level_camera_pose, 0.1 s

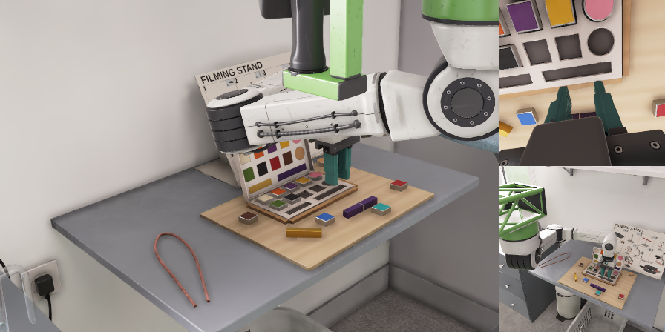R 168 548 1221, 0 100 0, 71 0 70, 31. Base. Camera 609, -2 39 92, 100 5 0
R542637555500600500571500570031 B500500500

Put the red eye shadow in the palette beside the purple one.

R555637558500600500571500571041
